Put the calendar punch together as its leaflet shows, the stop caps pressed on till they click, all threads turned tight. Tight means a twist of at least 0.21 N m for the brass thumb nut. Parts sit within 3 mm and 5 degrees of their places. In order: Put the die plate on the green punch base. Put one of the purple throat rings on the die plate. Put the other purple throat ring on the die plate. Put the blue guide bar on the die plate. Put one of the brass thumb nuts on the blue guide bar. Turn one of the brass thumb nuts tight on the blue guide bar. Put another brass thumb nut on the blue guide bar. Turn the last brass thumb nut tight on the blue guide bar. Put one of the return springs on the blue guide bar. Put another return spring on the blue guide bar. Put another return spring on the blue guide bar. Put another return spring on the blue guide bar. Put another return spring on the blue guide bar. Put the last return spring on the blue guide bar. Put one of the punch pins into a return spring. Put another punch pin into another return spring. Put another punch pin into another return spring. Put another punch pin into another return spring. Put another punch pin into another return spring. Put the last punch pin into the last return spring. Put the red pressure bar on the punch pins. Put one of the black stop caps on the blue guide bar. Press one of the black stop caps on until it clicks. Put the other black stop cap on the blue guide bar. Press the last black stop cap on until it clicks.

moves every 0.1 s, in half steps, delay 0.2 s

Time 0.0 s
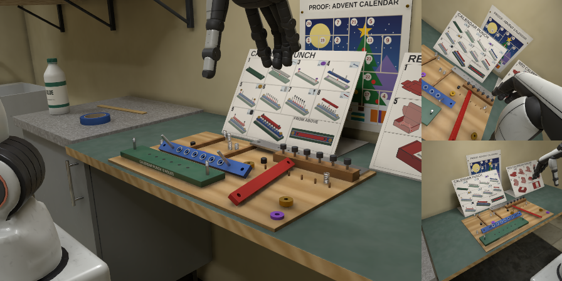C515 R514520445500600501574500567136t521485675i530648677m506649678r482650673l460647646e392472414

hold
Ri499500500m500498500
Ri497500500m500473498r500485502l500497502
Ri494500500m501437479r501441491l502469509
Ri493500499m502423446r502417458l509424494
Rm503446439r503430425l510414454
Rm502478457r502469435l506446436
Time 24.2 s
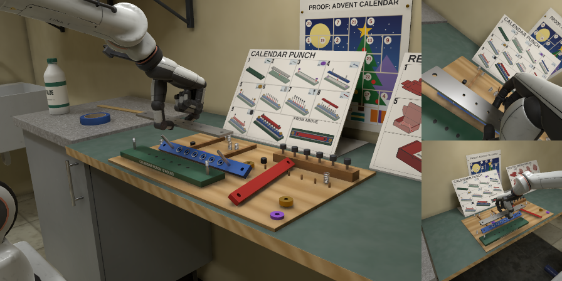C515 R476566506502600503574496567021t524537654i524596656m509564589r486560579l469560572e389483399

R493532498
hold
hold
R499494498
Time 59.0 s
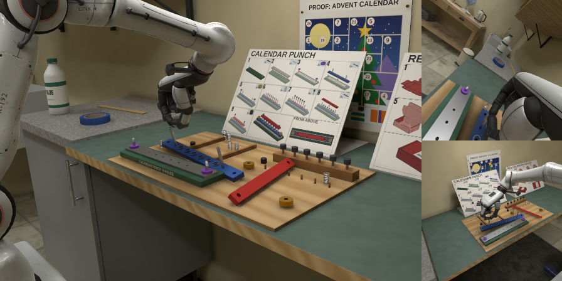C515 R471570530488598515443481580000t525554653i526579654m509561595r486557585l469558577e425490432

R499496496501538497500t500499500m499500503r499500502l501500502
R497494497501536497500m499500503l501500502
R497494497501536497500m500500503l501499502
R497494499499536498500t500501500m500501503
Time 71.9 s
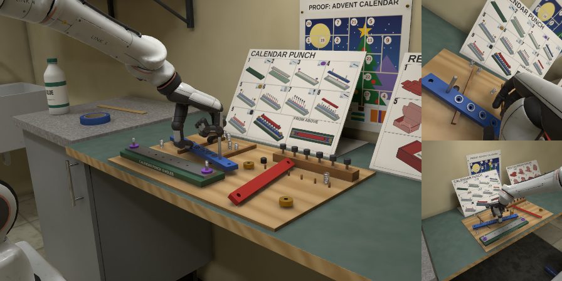C515 R490585521502600502588497548025t523534655i524599656m509562605r486557594l470555585e406483421

R499516498
hold
hold
Rt501507500i500497500
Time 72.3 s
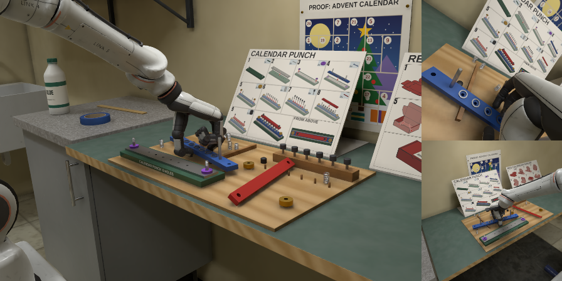C515 R489589521502600502588497548025t523534655i524599656m509562605r486557594l470555585e407483422

Rt501509500i500495500
Rt501507500
Rt500499500i500495500
Rt500496499i501495500
Ri501495500
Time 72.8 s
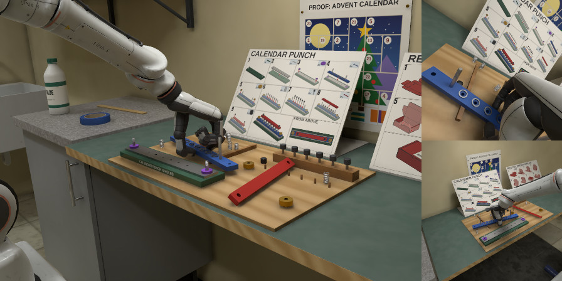C515 R489589521502600502588497548016t524541655i524594656m509562605r486557594l470555585e407483422

Rt500499500i500499500
Rt500506499i500496498m500500499r500500498l500500499
Rt501513496i502489495m500500496r500500496l500500496
Rt502519493i503483491m500500495r500500496l501500496
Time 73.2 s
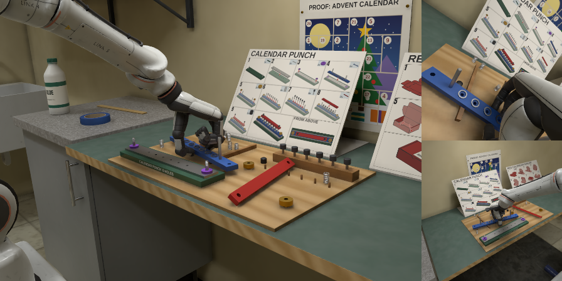C515 R489589521502600502588497548018t524538654i525591657m509562605r486557594l470555585e407483422

Rt502519492i503482491m500500495r500500496l501501496
Rt502520492i503481491m500500496r500500496l501501496
R499496498m500500496r500500496
Rm500500496r500501496l500501497
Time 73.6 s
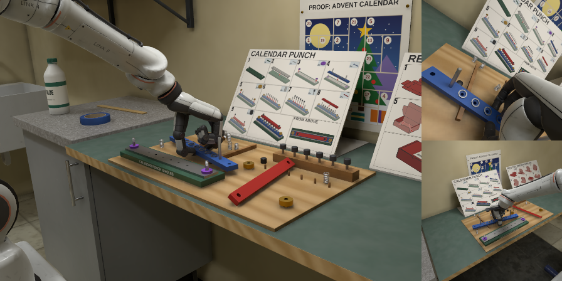C515 R489589521502600502588497548012t524542653i525589655m509562599r486557588l470556579e407483422

Ri504481491m500500496r499501496l500501497
R499494498m500500496r499501496l500501497
R499478498m500500496r499501496l500501497
R496460495502498499500
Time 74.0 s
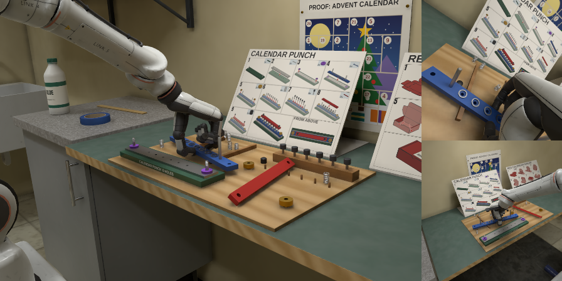C515 R489589521502600502588497548012t524543654i525589656m509562594r486558584l470558575e407483422

R487444486502494499500m500501497r500502498l500501498
R474436475500490500500
R462440464498486501500
R454450459498484501500t503519492i502480490m500501499r499502499
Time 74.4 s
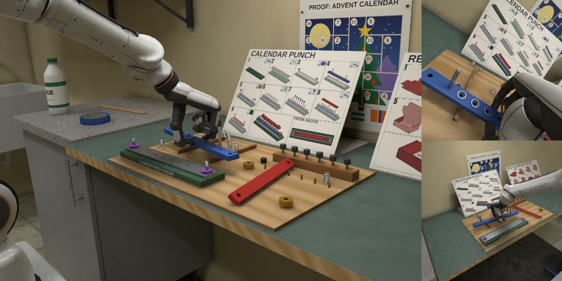C515 R486579518503600502586496551012t524543654i526589656m509563590r486560580l469559572e402482416

R451458456499484503500
R448462454499484503500
R448474452499486503500
R451490456499488503500
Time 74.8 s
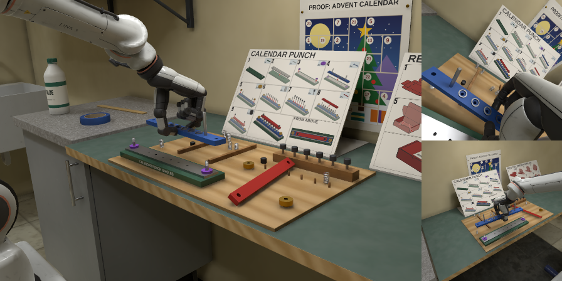C515 R476569509503600502579496561013t525543654i525589656m509564589r485561579l469559572e392482402

R471510472499492503500
R490526489499494503500
R499520498
R499506498
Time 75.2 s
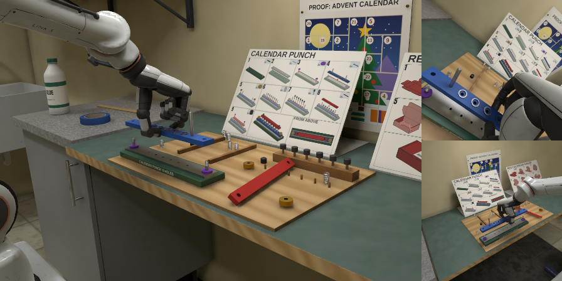C515 R469570503503600502575497566013t525543654i525589656m509564589r485561579l469559572e387483395

R499496498
hold
hold
hold
hold
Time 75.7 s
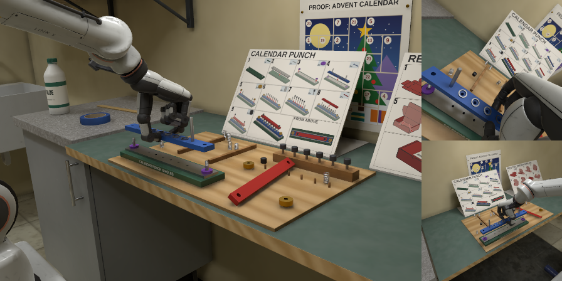C515 R469572503502600502574498567013t525543654i525589656m509564589r485561579l469559572e387483395

R500498500
hold
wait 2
R502514499501500502500
R502530499499498504500
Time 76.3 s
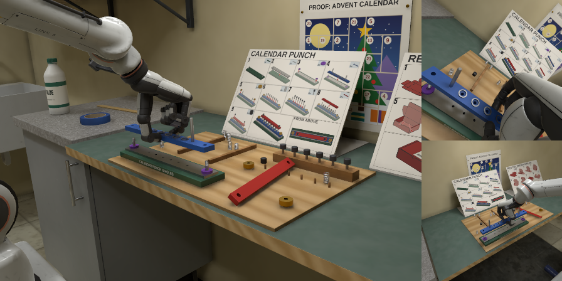C515 R469573503502600501574498567013t525543654i525589656m509564589r485561579l469559572e387483396

R501526497501498502500
R499510498
R499506496503500497500
R499508498
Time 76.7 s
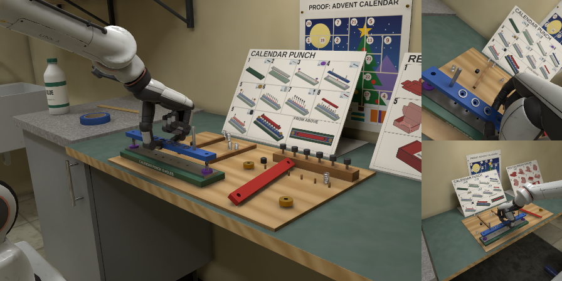C515 R469578503500600502574499568013t525543654i525589656m509564589r485561579l469559572e389483397

R500506500
R500504500
R499502498
hold
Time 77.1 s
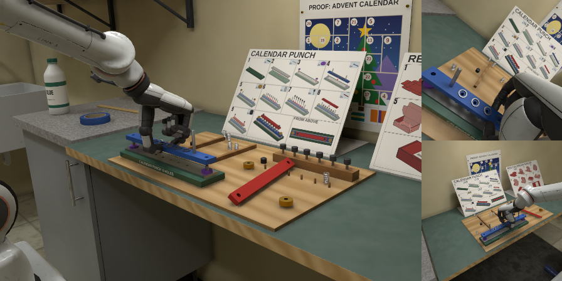C515 R469580503502600503574497568013t525543654i525589656m509564589r485561579l469559572e389483398

hold
hold
R499506498
R499514498
R500518500
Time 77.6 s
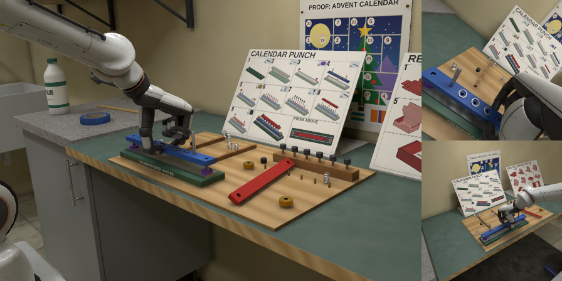C515 R469580503502600503574497568013t525543654i525589656m509564589r485561579l469559572e389483398

R500514500
R499508498
hold
hold
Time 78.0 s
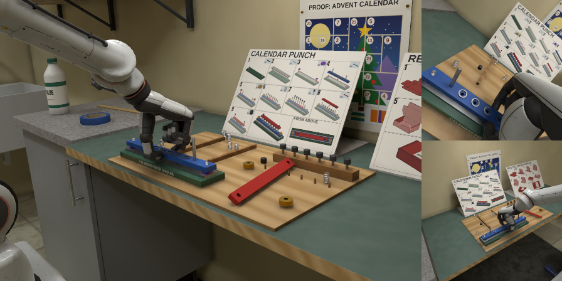C515 R469584503501600503574497568013t525543654i525589656m509564589r485561579l469559572e390483399

R499496498
hold
hold
hold
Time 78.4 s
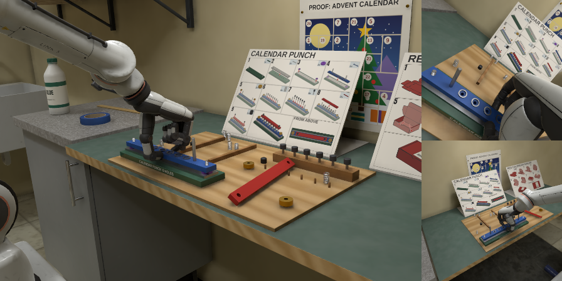C515 R469584503502600503574497568013t525542654i525589656m509564589r485561579l469559572e390483399

R500500500t501512496i502488495
Rt500502499i500498499
Rt500499500i500501500
Rt500499500i500501500
Rt500498500i500501500
Rt500498500i500502500r501500500l499500500
Rt499494501i499506499m500499505r501498503l500498503
Rt499495500i499507500m500498510r501499505l500499505
Rt499498500i499504500m500498512r501496507l501498508
Rm500499510r499498508l502498506
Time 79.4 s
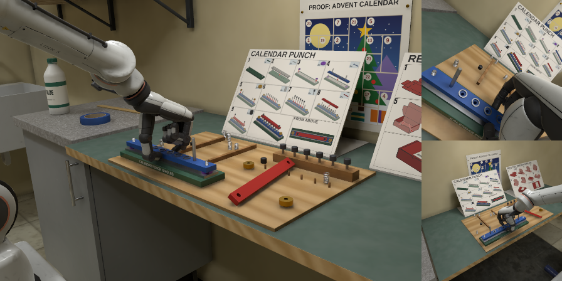C515 R469584503501600503574497568019t524538654i524594656m509564590r486560580l468558573e390483399

Rt500501500m500500506r499500505l501500504
Rm500500504r499500506l501500502
Rr500500503l500500502
Rr500500503l501499503
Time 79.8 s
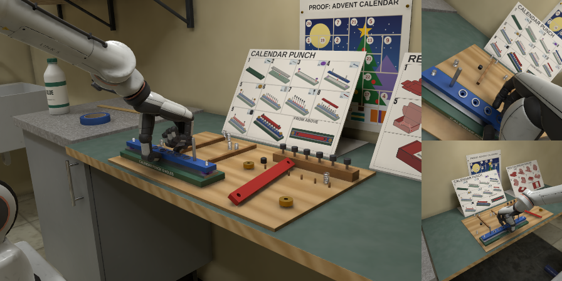C515 R469584503501600503574497568023t523536654i524598656m509561603r486558589l469556581e390483399

Rr500500502
R502490499t500501500
R501468497t500503499i500497499m500500498r500500499l500500499
R507444496500496500500t500501500i500499500m500501500r500499500l500500501
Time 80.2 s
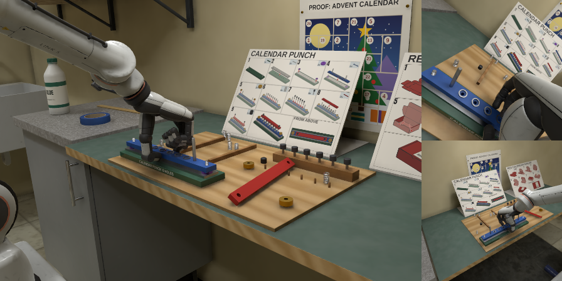C515 R469584503501600503574497568022t523536654i524598656m509561605r486557594l470556584e390483399

R523426494500492500500t500502500i500498500m500500499r500500499l500500499
R545426491498488501500t500499501i500500501m500500501r500500501l501500501
R572442488500486500500
R588468485500484500500
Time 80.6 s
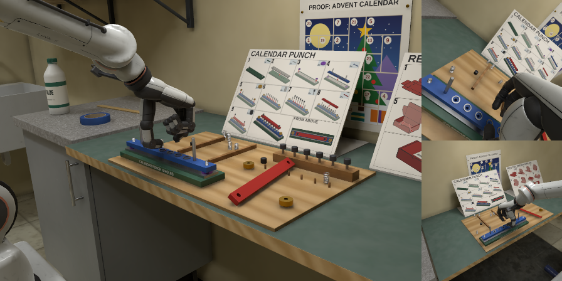C515 R471574503502600503572497570020t523538654i524596656m509562604r486557594l469556584e388483397

R598488483500482500500
R602496482502482499500
R601502480501482497500
R599508481501482497500
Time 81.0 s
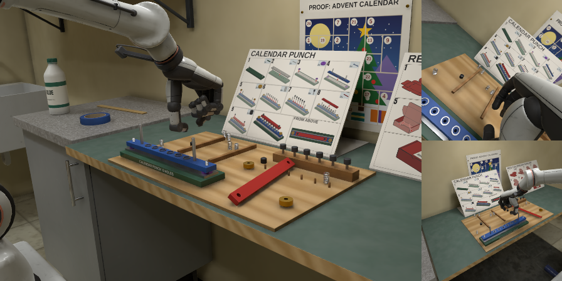C515 R489565500501600503562497578021t523537655i524596656m509562605r486557594l470556585e393482406

R595520482501482497500
R585536483501484497500
R561560487501486497500
R537574491499490498500
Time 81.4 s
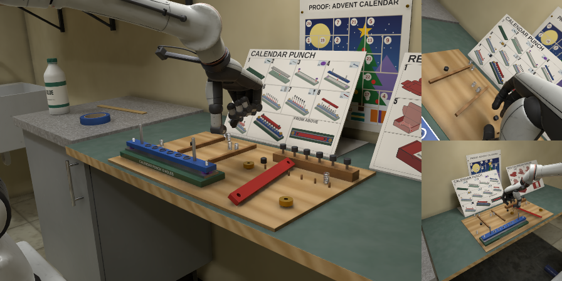C515 R511567497501600504550497586021t523537655i524596656m509562605r486557594l470556585e410483415

R515568495499494498500
R501550497501496497500
R497522499
R497504499
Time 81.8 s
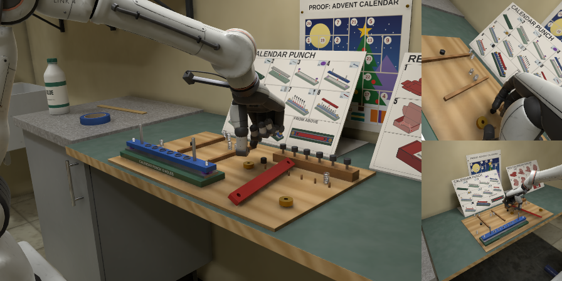C515 R521582495500600503543497590021t523537655i524596657m509562605r486557594l470556585e422486420

hold
hold
hold
R497498499
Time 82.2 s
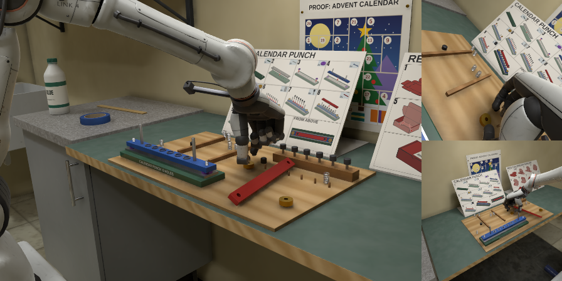C515 R521585495501600504542496591021t523537655i524596657m509562605r486557594l470556585e423486420

R496498499
hold
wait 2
R499508498
R500520500
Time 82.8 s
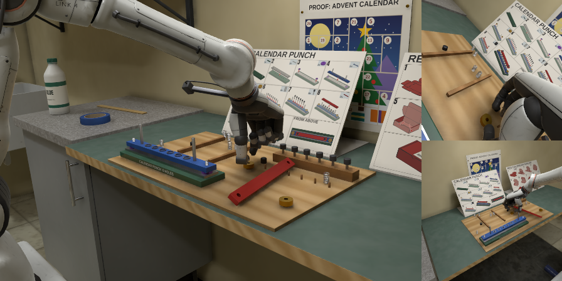C515 R521585495501600504542496591021t523537655i524596657m509562605r486557594l470556585e422486420

R500524500
R499520498
R497512497
R497504499
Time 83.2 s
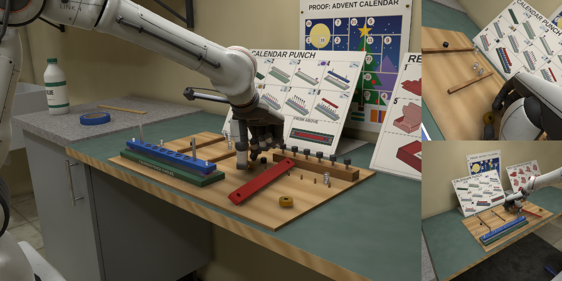C515 R521589495501600504542496591021t523537655i524596657m509562605r486557594l470556585e424487421

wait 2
Rt501503500i500497500
Rt501505500i501495500
Rt501505500i501495500
Ri500495500
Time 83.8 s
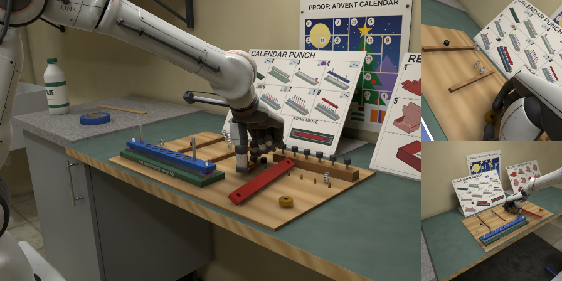C515 R521590495501600504542496591019t524538655i524595657m509562605r486557594l470556585e424487421

Ri500495500
Rt500502500i501495500
Rt500503500i500499500
Rt500501499i500498499r500500499l500500499
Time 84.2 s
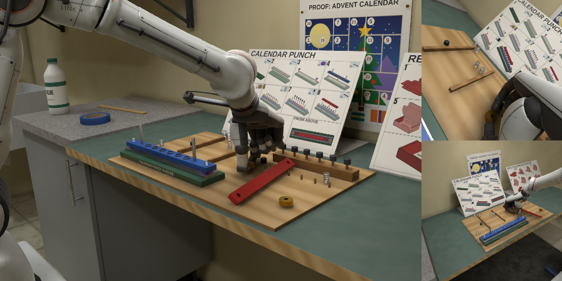C515 R521590495501600504542496591012t525542655i525589657m509562605r486557594l470556585e424487421

Rt501504497i501495497m500500496r500500496l500500496
Rt501507496i502491495l501500496
Rm500500495r500500496l501501496
Rt501508497i501492497m500500495r500500496l501501496
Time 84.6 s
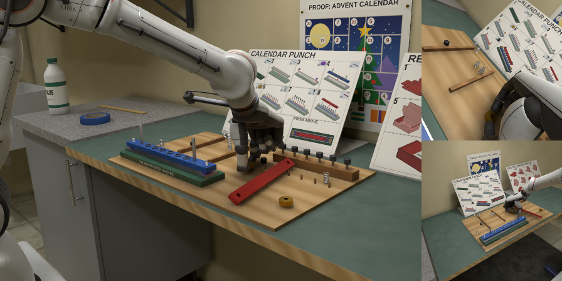C515 R521590495501600504542496591011t524543654i525588656m509562604r486557593l470556583e424487421

Rt501508498i501492498r500500496
Rm500500496r500501496l500501497
Rm500500496r500501496l500501497
R499494498
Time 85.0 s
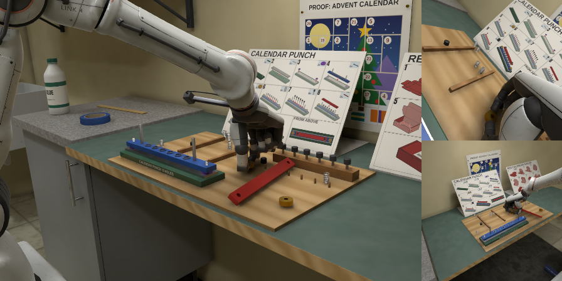C515 R521590495501600504542496591009t524544654i525586656m509562597r486557587l470557578e424487421

R494478494m500500496r499501496l500501497
R483462487
R463452473m500501497r499501497l500501498
R445452458
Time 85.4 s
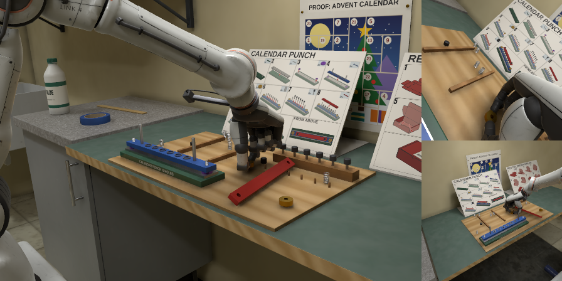C515 R520587494501600504542496590009t524543654i525586656m509562592r486558582l469558574e421486419

R436456450m500502498r500502498l500501499
R433460447
R431466448
R434474451
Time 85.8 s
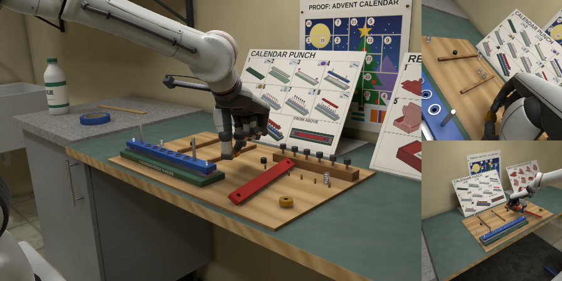C515 R509578485503600505543495590010t524543654i525586656m509564589r486560580l469560572e405482412

R452494464
R471512476
R485514488
R497504497
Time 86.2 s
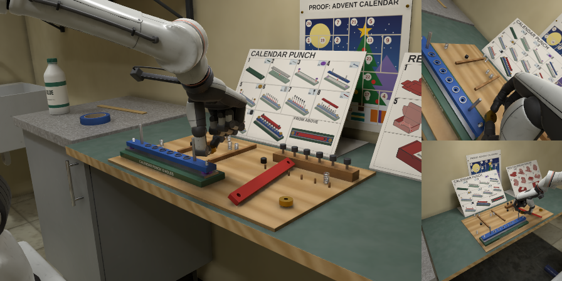C515 R497573477503600505543494590010t524543654i525586656m509564589r486560579l469560572e393482407

hold
R500500500
hold
hold
